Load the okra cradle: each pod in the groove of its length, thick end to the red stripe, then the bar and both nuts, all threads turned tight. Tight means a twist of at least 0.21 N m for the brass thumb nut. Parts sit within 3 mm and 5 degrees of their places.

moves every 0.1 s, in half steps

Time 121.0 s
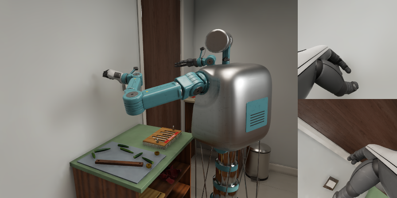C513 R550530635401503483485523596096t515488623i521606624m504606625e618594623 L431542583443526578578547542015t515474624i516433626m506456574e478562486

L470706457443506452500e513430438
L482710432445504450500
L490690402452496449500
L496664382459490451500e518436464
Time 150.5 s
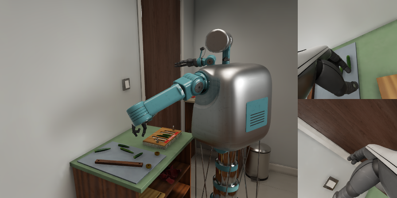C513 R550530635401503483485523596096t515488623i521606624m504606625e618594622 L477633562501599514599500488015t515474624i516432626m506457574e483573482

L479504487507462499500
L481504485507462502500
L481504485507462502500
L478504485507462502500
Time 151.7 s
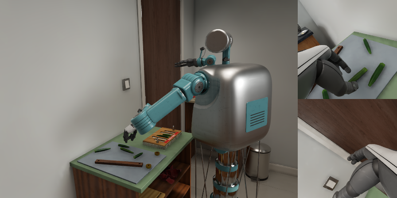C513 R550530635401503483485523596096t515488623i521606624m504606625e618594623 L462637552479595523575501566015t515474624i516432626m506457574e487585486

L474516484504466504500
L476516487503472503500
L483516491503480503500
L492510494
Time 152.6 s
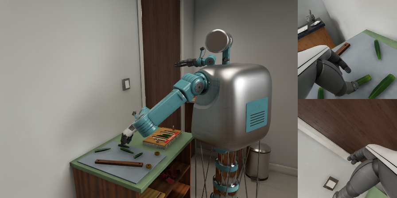C513 R550530635401503483485523596096t515488623i521606624m504606625e618594623 L457641550473594521562501579015t515474624i516432626m506457574e489590488

L500516500500502500500
L503526500
L503530500499502499500
L500530500499502499500
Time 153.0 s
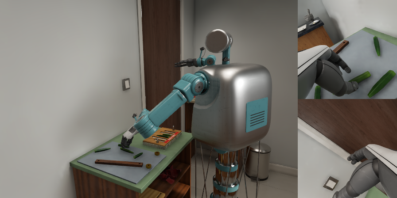C513 R550530635401503483485523596096t515488623i521606624m504606625e618594623 L457645550473594521562501578015t515474624i516432626m506457574e490591489

L500528500
L500520500
L500512500
L500508500
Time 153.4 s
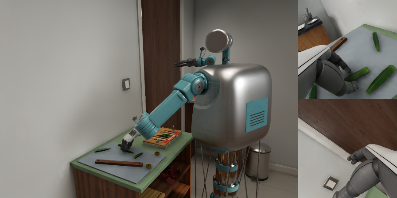C513 R550530635401503483485523596096t515488623i521606624m504606625e618594623 L457650550474594521563501578015t515474624i516432626m506457574e492593489

hold
hold
hold
L500502500
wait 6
Lt500497501i500505500
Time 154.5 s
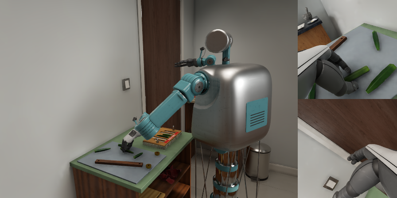C513 R550530635401503483485523596096t515488623i521606624m504606625e618594623 L457651550474594521563500578015t515474624i516432626m506457574e492593489

Lt500496501i500506500
Lt500495500i500506500
Lt499493500i500506500
Lt499493500i500506500
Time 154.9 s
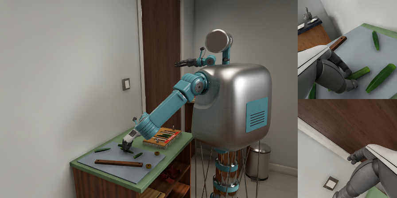C513 R550530635401503483485523596096t515488623i521606624m504606625e618594623 L457650550474594521563500578006t516469625i516439626m506457574e492593489

Li500507500
L500502500500500500500t500496498i501504498
Lt500495498i501506498m500500498
L503498500i501505498m500500497
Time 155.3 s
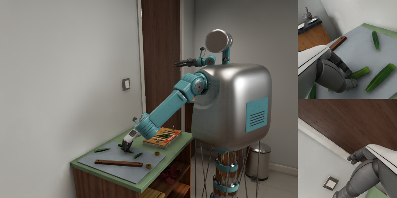C513 R550530635401503483485523596096t515488623i521606624m504606625e618594623 L457650550474594521563500578005t516468625i516441626m506456573e492593489

L508480503500504500500m500500497
L513464507500510500500m500500497
L518462510500520500500e485474487
L524470513500532500500e485468481
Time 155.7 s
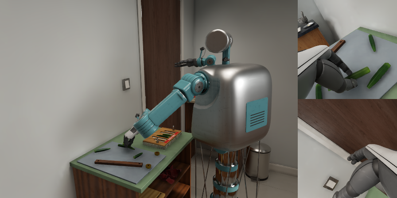C513 R550530635401503483485523596096t515488623i521606624m504606625e618594623 L461644552476594524571500571005t515468625i516441626m506456570e490590487

L525478515500538500500e486468477
L525482515500540500500e489468477
L525486515500540500500m500500498e489466477
L525488515500540500500
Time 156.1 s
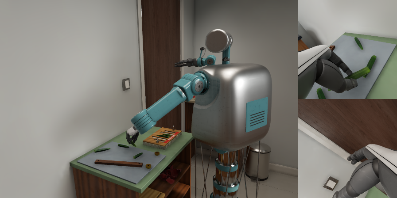C513 R550530635401503483485523596096t515488623i521606624m504606625e618594623 L466640555484594529588501547005t515468625i516441626m506456569e488583483

L524490513500540500500
L522492512501540499500
L521492510501540499500
L520494512500540500500
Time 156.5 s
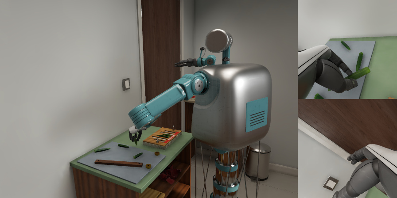C513 R550530635401503483485523596096t515488623i521606624m504606625e618594622 L471639558493594533598500520005t515468625i516441626m507456568e485575478

L521494513500540500500
L521496513500540500500
L520494512500538500500
L517496512500538500500
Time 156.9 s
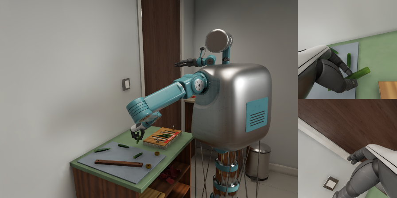C513 R550530635401503483485523596096t515488623i521606624m504606625e618594622 L476638560502594533600501491005t515468625i516441626m507456568e484568476

L517496512501540499500
L518496513501540499500
L520496512500540500500
L520496512500540500500
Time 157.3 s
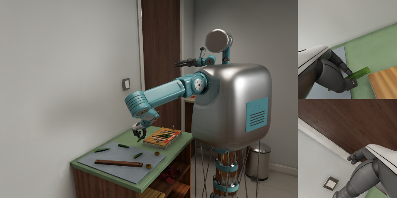C513 R550530635401503483485523596096t515488623i521606624m504606625e618594622 L480637563512594531593501462005t515468625i516441626m507456568e482560475

L517498512500540500500
L517498512500540500500
L518498513500540500500
L518496513501540499500
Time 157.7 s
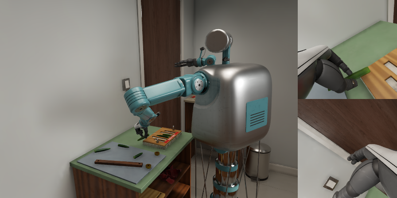C513 R550530635401503483485523596096t515488623i521606624m504606625e618594622 L485637565521594526578500437005t515468625i516441626m507456568e482556475

L518498513501538499500
L518498513500538500500
L518498513500540500500
L519498515500540500500
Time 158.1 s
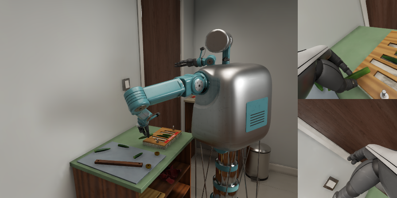C513 R550530635401503483485523596096t515488623i521606624m504606625e618594622 L489636568528594519557500418005t515468625i516441626m507456568e482555475

L519500515501540501500
L521500513501540501500
L521500513500540500500
L522500515500540500500
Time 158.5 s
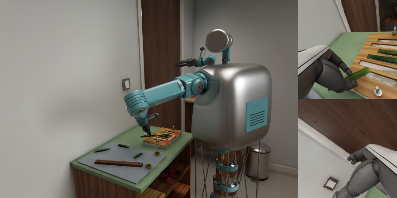C513 R550530635401503483485523596096t515488623i521606624m504606625e618594622 L493636570532594511531501405005t515468625i516441626m507456568e481559477

L522500515500542500500
L522500515500542500500
L524498516500542500500
L526500516500540500500
